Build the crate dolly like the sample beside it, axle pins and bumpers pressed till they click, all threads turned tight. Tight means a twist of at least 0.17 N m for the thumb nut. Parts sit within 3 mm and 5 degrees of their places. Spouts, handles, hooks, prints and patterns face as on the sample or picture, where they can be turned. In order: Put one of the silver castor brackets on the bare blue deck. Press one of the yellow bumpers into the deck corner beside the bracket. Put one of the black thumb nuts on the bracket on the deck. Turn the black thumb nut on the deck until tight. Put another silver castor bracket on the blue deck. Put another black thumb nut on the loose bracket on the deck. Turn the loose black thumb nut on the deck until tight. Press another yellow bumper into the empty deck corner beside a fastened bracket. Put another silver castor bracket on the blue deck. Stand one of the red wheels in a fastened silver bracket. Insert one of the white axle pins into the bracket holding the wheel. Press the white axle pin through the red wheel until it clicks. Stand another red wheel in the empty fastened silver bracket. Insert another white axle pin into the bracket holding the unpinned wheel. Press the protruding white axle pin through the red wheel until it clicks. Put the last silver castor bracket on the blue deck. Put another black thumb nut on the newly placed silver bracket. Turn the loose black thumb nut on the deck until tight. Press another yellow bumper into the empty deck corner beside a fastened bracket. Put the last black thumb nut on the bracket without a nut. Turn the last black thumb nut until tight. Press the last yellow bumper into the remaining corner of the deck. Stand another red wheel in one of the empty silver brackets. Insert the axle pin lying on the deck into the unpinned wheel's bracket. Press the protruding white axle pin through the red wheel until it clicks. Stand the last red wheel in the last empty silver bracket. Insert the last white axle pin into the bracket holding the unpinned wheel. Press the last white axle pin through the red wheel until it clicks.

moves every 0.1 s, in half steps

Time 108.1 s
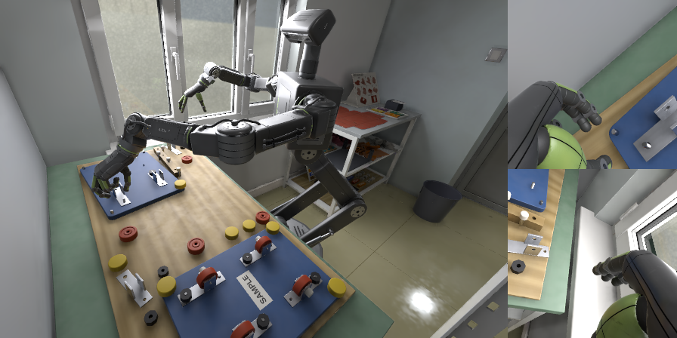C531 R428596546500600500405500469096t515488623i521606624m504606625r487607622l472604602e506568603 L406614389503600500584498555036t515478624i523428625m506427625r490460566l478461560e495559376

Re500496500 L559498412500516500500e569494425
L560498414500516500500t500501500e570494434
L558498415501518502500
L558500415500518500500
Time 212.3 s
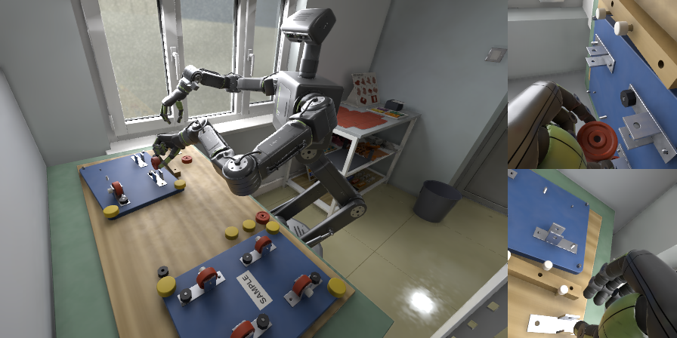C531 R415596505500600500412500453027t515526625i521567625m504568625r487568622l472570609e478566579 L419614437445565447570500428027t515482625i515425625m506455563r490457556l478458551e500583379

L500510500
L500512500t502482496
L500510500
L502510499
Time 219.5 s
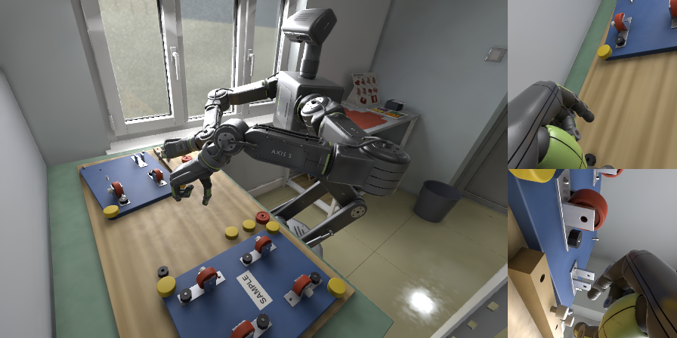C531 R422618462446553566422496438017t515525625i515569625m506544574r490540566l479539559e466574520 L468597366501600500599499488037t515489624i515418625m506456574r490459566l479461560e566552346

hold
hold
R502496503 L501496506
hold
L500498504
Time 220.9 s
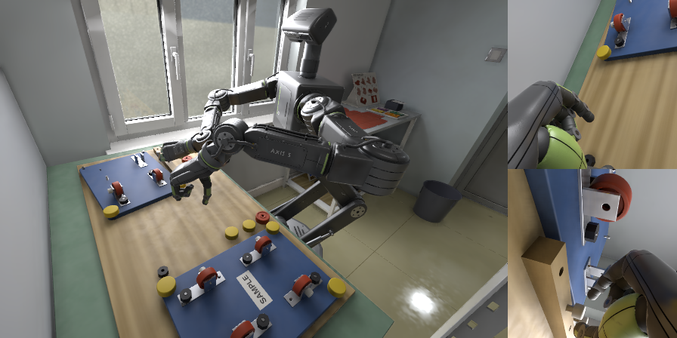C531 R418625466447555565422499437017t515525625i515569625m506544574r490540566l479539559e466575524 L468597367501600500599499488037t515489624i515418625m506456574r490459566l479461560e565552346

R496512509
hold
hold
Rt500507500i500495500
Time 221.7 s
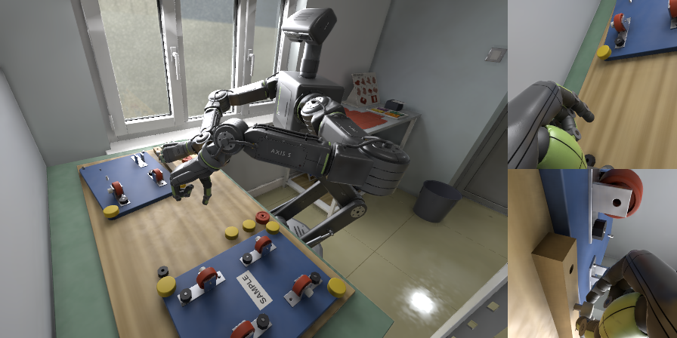C531 R417627467447554565422499437007t515532625i515564625m506544574r490540566l479539559e466576525 L468597367501600500599499488037t515489624i515418625m506456574r490459566l479461560e565552346

Rt500505500i500495500
Rt500502499i500497499
Rt501506498i501493498m500500499r500500499l500500499
Rt502511496i502489496m500500497r500500497l500500497
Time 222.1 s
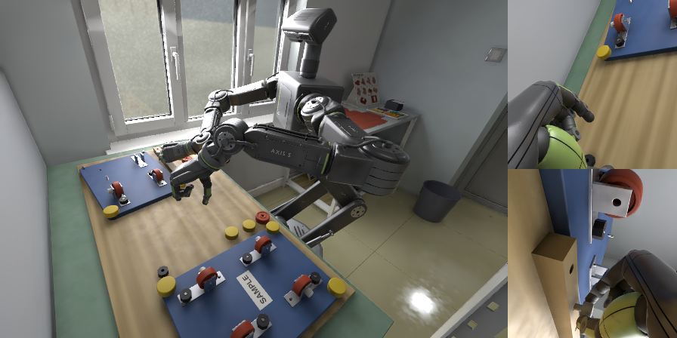C531 R417627467447554565422499437005t515533625i515561626m506544574r490540566l479539559e466576525 L468597367501600500599499488037t515489624i515418625m506456574r490459566l479461560e565552346

Rt502512496i502489496l501500497
Rt501512496i502488496m500500497r500500497
Rm500500497r500500497l501501498
Rm500500497l500500498
Rm500500497r500500497l500500498
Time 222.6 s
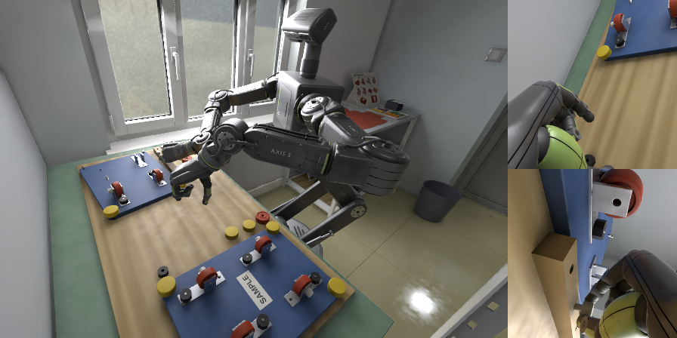C531 R417627467447554565422499437003t515534624i516561625m506544569r490540561l479540555e466576525 L468597367501600500599499488037t515489624i515418625m506456574r490459566l479461560e565552346

Rm500500497r500500497l500500498
R501496502
R501490502m500500497r500501498l500501498
R501484502
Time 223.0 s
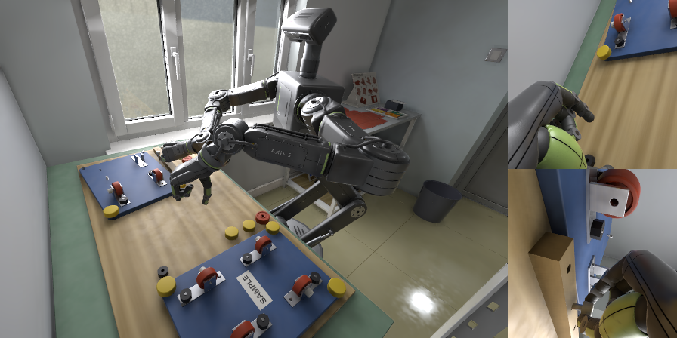C531 R417626467447554565422499437004t515534624i516561625m506544565r490540558l479540552e466576525 L468597367501600500599499488037t515489624i515418625m506456574r490459566l479461560e565552346

R501474502m500500497r500501498
R501466502
R501466502m500501498r499501499l500501499
R501470502500502500500
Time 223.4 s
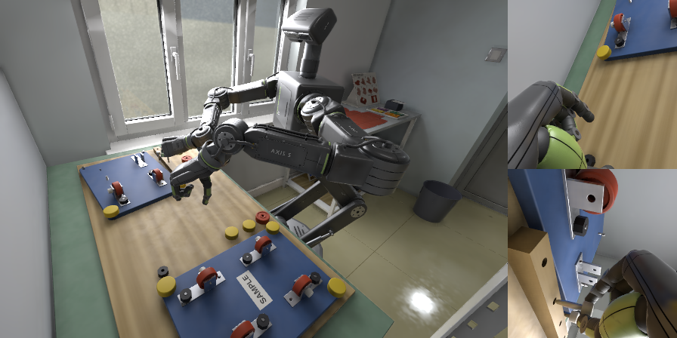C531 R417619467447554565422499438004t515534624i516561625m506545563r490541557l478541551e465573526 L468597367501600500599499488037t515489624i515418625m506456574r490459566l479461560e565552346

R503468501497504499500e495478496
R504462500493506500500r500502499e496480500
R503460498487510498500e497486499
R503464498483514496500
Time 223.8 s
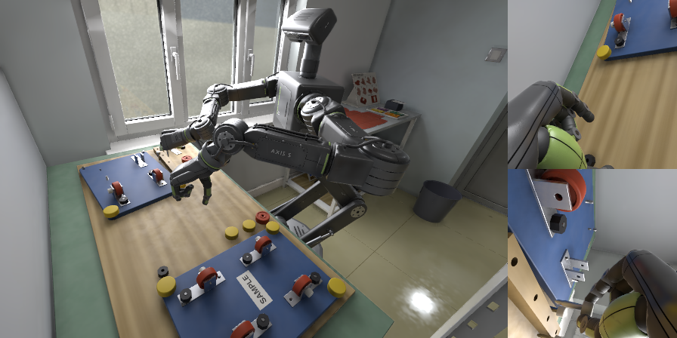C531 R418612467452560564418496442004t515534624i516561625m506545562r490543556l478542551e464570526 L468597367501600500599499488037t515489624i515418625m506456574r490459566l479461560e565552346

R507468496479518496500
R507476493475520497500
R507482493473522498500
R507486493473524498500
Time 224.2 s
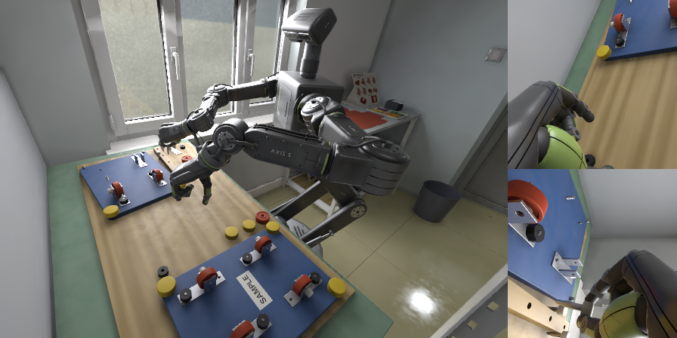C531 R420608465463572558410488457004t515534624i516561625m506545562r490543556l478542551e464570524 L468597367501600500599499488037t515489624i515418625m506456574r490459566l479461560e565552346

R509490495470524497500
R509492495470524497500 L500498504t500494500i500506500
R509492495472524496500 L491500512500504500500t500488500i500512500
R509494495472524496500 L479504522500508500500t500489500i500512500
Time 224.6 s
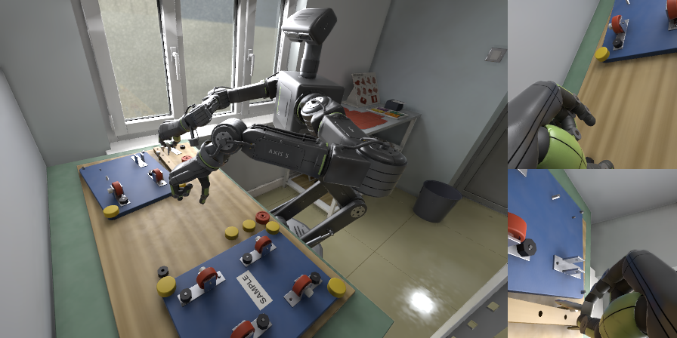C531 R422607463475585546404484477004t515534624i516561625m506545562r490543556l478542551e465573523 L467597368501600500599499486025t515481624i515426626m506456574r490459566l479461560e564553346

R509496495472522496500e502508496 L463510535500512500500t500490500i500506500
R509496495472522496500 L453514545500518500500t500498500i500505500
R509498495470524497500 L442516554500522500500t500497500
R509498495470524497500 L434518561498524501500i500504499
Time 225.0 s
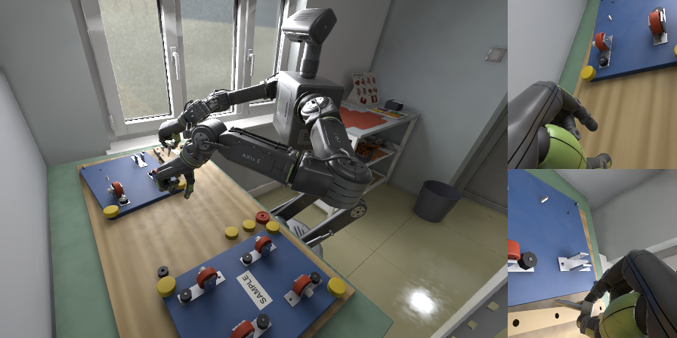C531 R424607460484594530401484498004t515534624i516561625m506545562r490543556l478542551e466576523 L455601378501600500596499472016t515475624i515432626m506456574r490459566l479461560e551561346

R509496495472524496500 L430522566498524501500t501492498i501509498m500500498r500500498l500500499e413540518
R509496495472524496500 L430522566498524501500t500499500i500501500m500500501r500501500l500499500
R510498496472522496500 L430520566501526502500i500498501m500500501l500500501
R511498495472522496500e502508503 L430522566501526502500i499496501m500500501r500500501l500500501
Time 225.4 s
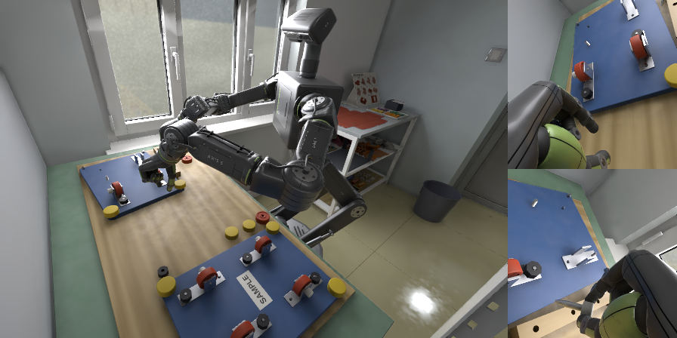C531 R425608458491599511402489518004t515534624i516561625m506545562r490543556l478542551e467580523 L439607392501600500589499454013t515473624i516434625m506457574r490460566l479461560e531569352

R510496496472524496500e495490508 L429522564498526501500
R509496495470524497500e493484511 L429522564498526501500
R510500496470524497500e493484516 L430522566500524500500
R510502496472524496500e493484516 L430520566501524502500
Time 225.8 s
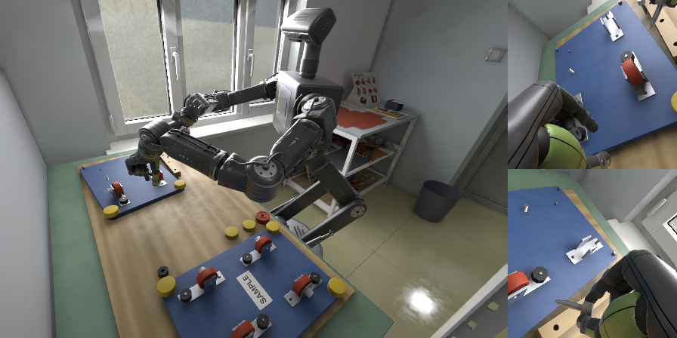C531 R427608456493600493406496535004t515534624i516561625m506545562r490543556l478542551e466577526 L425611404501600500580499440014t515474624i515433626m506456574r490460566l479461560e512574363

R511504495472524496500e493484516 L430522566499524503500
R511510495472524496500e495490519 L433522562499524503500
R511514495472522496500t502512497e502508515 L440518555501522502500
R511516495470522497500e508528514 L449514547500518500500
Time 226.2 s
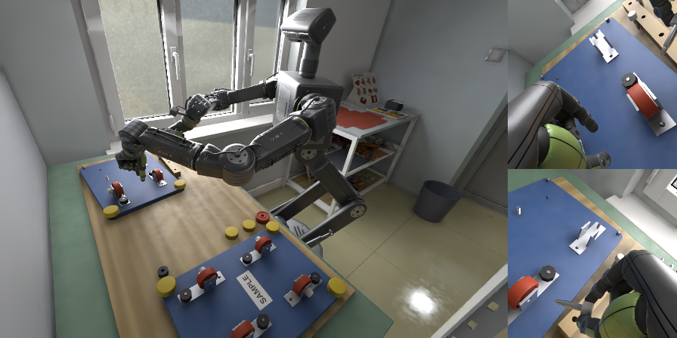C531 R429610454493595470415510552004t515534624i516561625m506545562r490543556l478542551e465576529 L409617419501600500566499425014t515474624i515433626m506456574r490460566l479461560e497575379

R511520495470524497500e512536512 L462512537498514501500
R511522495472524496500 L473508528499510503500
R511520495472524496500 L488502515499506503500
R510524494472522496500
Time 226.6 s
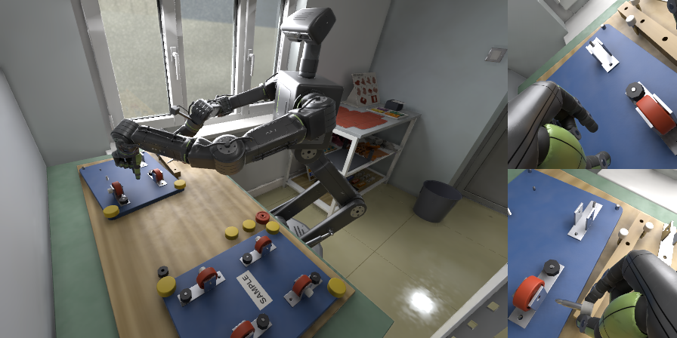C531 R431615452489587452426525562004t515534625i516561625m506545562r490543556l478542551e468584532 L404619424500600500561500421014t515474624i515433626m506456574r490460566l479461560e490574389

R507526493475520497500
R505530492480516498500
R501528490485512498500 L501498502
R499526491487510498500
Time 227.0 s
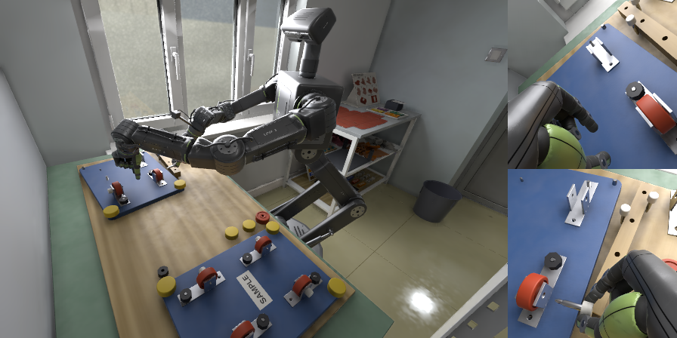C531 R431621449485579441434536566004t515534625i516561625m506545562r490543556l478542551e472592533 L404619424500600500561500421014t515474624i515433626m506456574r490460566l479461560e490574389

R496524493
R495518496
R499508498
hold
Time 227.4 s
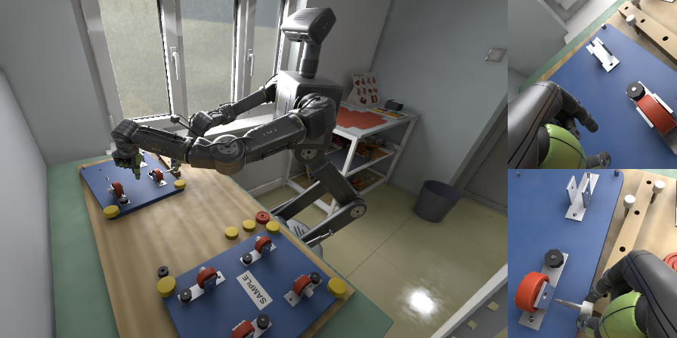C531 R430625448484578440435537566004t515534625i516561625m506545562r490543556l478542551e473594532 L404619424500600500561500421014t515474624i515433626m506456574r490460566l479461560e490574389

hold
R501498502
L503500501
R499498498498502501500 L503508501
R497498495498504501500 L503520501
R494498494500504500500 L501534502
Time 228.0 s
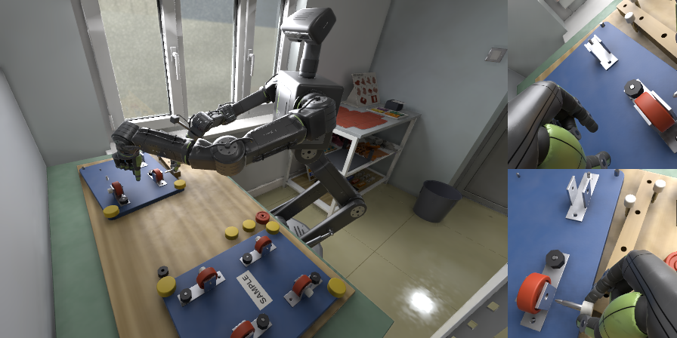C531 R430625447483578440436537567004t515534625i516561625m506545562r490543556l478542551e473594531 L404621423500600500561500421014t515474624i515433626m506456574r490460566l479461560e490575389

R493496493500504500500 L501544502
R493498493 L504542502
R494498494 L501532502500500500500
R495498496 L503524501
